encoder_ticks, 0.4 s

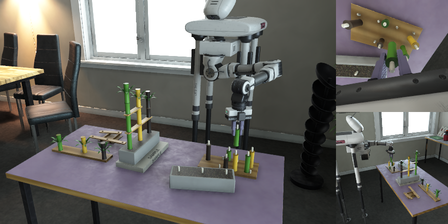R joints -84 100 92 103 81 86 125, 666 264 190, 0 0 -100, -59 81 0, 23. Torso joints 682. Base. Camera 1925 545 761, -83 -43 -35, -45 89 -1
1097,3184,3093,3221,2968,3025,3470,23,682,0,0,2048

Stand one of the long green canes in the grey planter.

1267,3201,3087,2980,2941,3075,3516,0,681,0,0,2048
